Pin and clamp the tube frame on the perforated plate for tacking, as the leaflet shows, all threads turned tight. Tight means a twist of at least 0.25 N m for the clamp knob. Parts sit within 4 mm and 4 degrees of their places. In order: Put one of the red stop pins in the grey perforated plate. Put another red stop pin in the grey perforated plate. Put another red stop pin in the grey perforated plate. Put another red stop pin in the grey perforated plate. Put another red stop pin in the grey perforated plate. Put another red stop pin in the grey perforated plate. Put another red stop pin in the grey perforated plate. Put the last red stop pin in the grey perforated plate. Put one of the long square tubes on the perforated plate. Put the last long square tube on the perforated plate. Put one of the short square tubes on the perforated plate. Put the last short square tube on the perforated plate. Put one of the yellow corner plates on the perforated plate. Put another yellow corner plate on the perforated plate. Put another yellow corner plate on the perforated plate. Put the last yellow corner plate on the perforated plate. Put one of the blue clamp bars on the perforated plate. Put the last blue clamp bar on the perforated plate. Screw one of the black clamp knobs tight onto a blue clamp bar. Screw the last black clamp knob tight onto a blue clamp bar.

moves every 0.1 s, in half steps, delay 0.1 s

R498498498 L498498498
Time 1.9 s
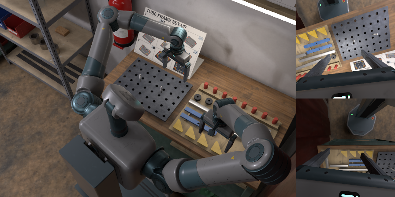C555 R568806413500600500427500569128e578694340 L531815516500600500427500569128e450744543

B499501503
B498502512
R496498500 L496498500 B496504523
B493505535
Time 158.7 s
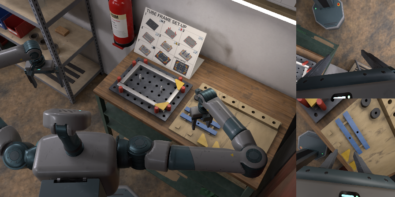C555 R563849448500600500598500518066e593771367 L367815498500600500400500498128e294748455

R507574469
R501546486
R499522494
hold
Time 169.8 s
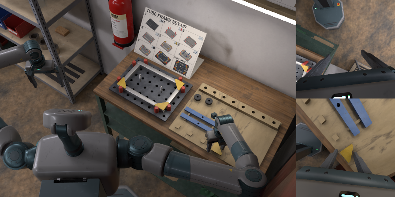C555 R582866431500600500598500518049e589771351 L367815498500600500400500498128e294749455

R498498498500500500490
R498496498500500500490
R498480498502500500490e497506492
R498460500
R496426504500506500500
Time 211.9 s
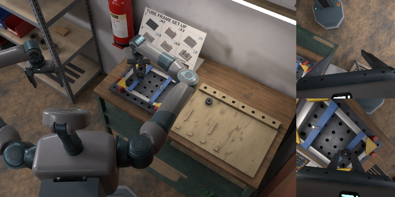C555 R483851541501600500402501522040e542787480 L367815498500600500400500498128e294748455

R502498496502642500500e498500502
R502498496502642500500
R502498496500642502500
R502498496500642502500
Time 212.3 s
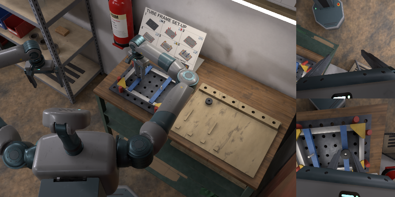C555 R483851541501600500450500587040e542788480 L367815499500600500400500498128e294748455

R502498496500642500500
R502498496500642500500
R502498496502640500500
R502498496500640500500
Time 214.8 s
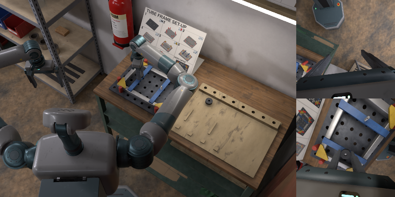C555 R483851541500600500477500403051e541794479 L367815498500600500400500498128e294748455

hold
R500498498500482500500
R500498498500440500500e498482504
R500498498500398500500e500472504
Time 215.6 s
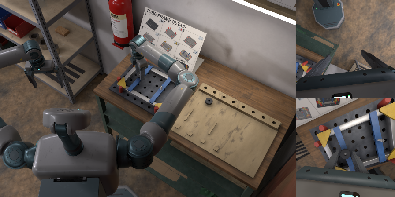C555 R483851541500600500561500421051e542790480 L367815498500600500400500498128e294748455

R500498498500358500500
R500498498500358500500
R500498498500358500500
R500498498500360500500
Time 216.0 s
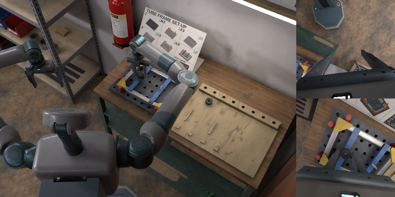C555 R483851541500600500600500492051e542789480 L367815498500600500400500498128e294748455

R500498498500360500500
R500498498500358500500
R500498498500358500500
R500498498500358500500
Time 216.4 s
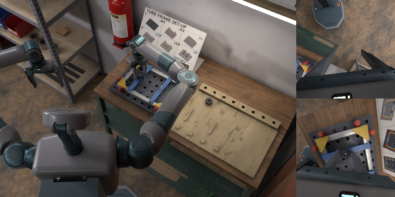C555 R483851541501600500573500568051e542788480 L367815498500600500400500498128e294748455

R500498498500360500500e498490502
R500498496500360500500
R500498496500360500500
R500498498500358500500
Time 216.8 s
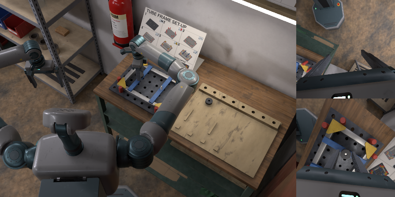C555 R483851541501600500499500600051e542787480 L367815498500600500400500498128e294749455

R500496498500358500500
R500498498500358500500
R500498498498360500500
R500498498498360500500
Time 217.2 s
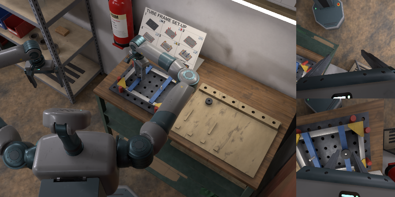C555 R483851541500600500425500567051e542786480 L367815498500600500400500498128e294748455

R500498498500360500500
R500498498500358500500
R502498498500368500500
R500498498500410500500
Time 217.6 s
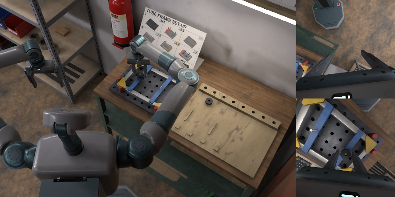C555 R483851541500600500400500491051e542786480 L367815498500600500400500498128e294748455

R500498498500454500500
hold
hold
hold
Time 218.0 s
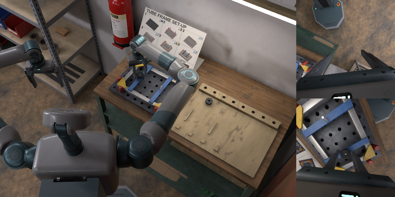C555 R483851541500600500404500471051e542786480 L367815498500600500400500498128e294748455

R500498496500500500460
R500498496500500500460
R500498498500500500460
R500498498500500500490
R500498498500500500490
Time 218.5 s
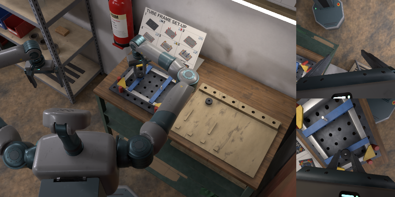C555 R483851541500600500404500471040e542786480 L367815498500600500400500498128e294748455

R500498498500530500490
R500498498500574500500
R500498498500614500500
R502498498500632500500e496502502
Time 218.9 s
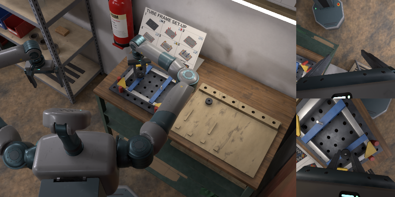C555 R483851541500600500400500504040e542786480 L367815498500600500400500498128e294748455

R502498498500638500500
R502498498500640500500
R502498498500642500500
R502498498500642500500
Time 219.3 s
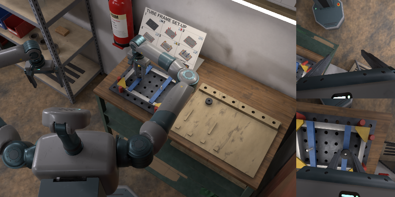C555 R483851541500600500435500576040e542786480 L367815498500600500400500498128e294748455

R502498496500642500500
R502498496500642500500e496500504
R502498496500642500500
R502498496500642500500
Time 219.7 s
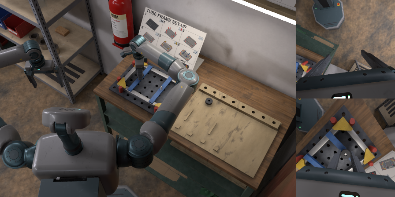C555 R483851542500600500512500599040e542787480 L367815499500600500400500498128e294748455

R502498496500642500500
R502498496500642500500
R502498496500640500500
R502498496500640500500
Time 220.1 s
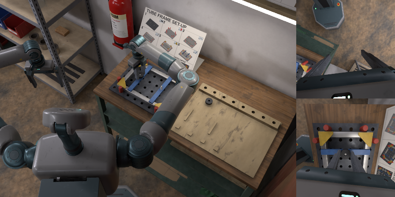C555 R483851542500600500582500558040e542788480 L367815499500600500400500498128e294748455

R503498494500640500500
R503498494500642500500
R503498494500642500500
R501498494500642500500
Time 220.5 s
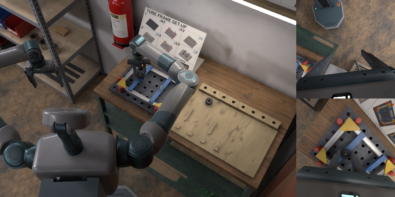C555 R483851542500600500598500479040e542789480 L367815499500600500400500498128e294748455

R501498494500642500500
R500498496500642500500e494502503
R500498496500640502500
R500498496500640500500
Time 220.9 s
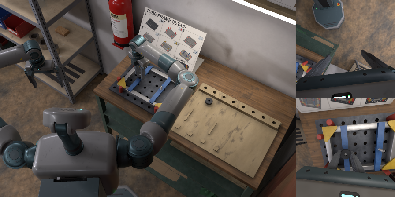C555 R483851542500600500550500413040e542790480 L367815498500600500400500498128e294748455

R500498496500640500500
R500498496500620500500
R500498496500578500500
hold
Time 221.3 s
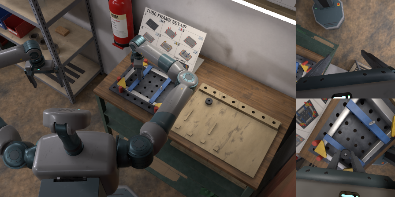C555 R483851541500600500482500402040e541791480 L367815498500600500400500498128e294748455

hold
hold
hold
R500498496500500500511
hold
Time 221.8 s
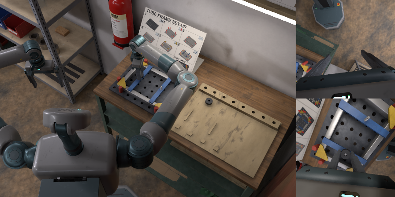C555 R483851541500600500477500403040e541791480 L367815498500600500400500498128e294748455

hold
hold
R500498498502494500500
R500498498502458500500
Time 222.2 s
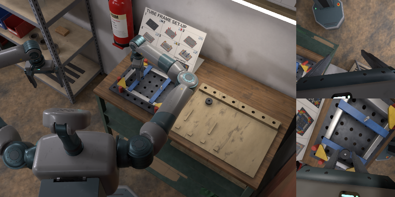C555 R483851541500600500478500403051e542791480 L367815498500600500400500498128e294748455

R500498498500414500500
R500498498500378500500
R500498498500364500500
R500498498500360500500
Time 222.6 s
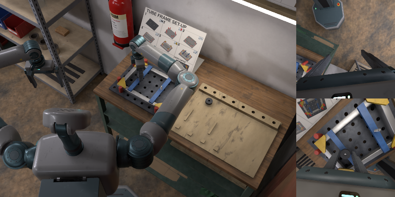C555 R483851541500600500536500407051e542790480 L367815498500600500400500498128e294748455

R500498498500360500500
R500498498500358500500
R500498498500358500500
R500498498500358500500
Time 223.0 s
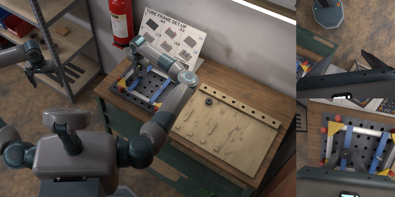C555 R483851541500600500593500464051e542789480 L367815498500600500400500498128e294748455

R500498498500360500500
R500498498500360500500
R500498498500360500500
R500498498500358500500
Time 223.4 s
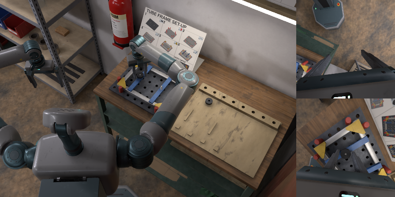C555 R483851541500600500590500544051e542788480 L367815498500600500400500498128e294748455

R500498498500358500500
R500498498500358500500
R500498498500360500500
R500498498500360500500
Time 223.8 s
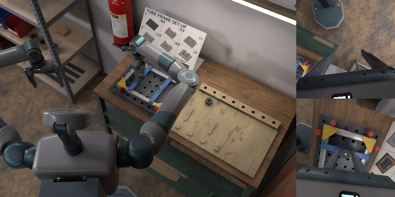C555 R483851541500600500528500596051e542788480 L367815498500600500400500498128e294748455

R500498496500360500500e496492504
R500498496500358500500
R502498498500358500500
R500498498500358500500
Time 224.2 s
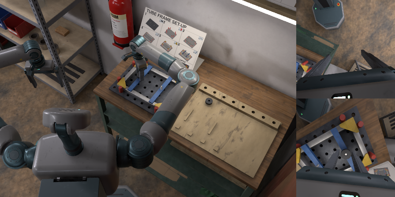C555 R483851541500600500448500585051e543786479 L367815498500600500400500498128e294748455

R500498498500360500500
R500498498500360500500
R500496498500360498500
R500496498500360498500
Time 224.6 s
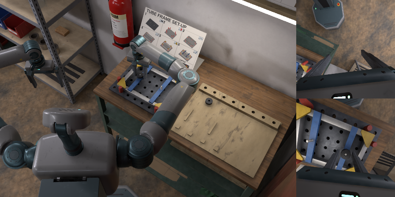C555 R483851541500600500402500519051e543786480 L367815498500600500400500498128e294748455

R500498498500392500500
R500498498500436500500
hold
hold
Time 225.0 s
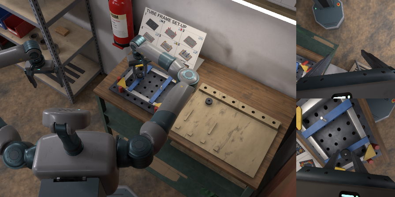C555 R483851541500600500404500471051e542786480 L367815498500600500400500498128e294748455

hold
hold
R500498496500500500460
R500498498500500500460
R500498498500500500460
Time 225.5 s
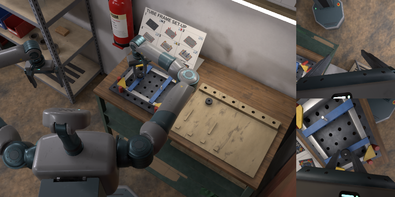C555 R483851541500600500404500471040e542785480 L367815498500600500400500498128e294748455

R500498498500500500490
R500498498500514500490
R500498498500556500490
R500498498500598500500
R500500498500628500500
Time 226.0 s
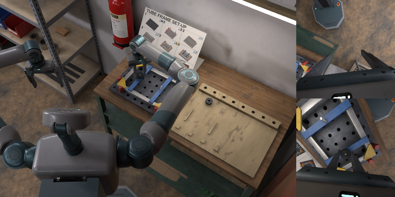C555 R483851541500600500401500488040e542786480 L367815498500600500400500498128e294748455

R502500498500638500500e496502502
R502500498500640500500
R502500498500642500500
R502500498500642500500
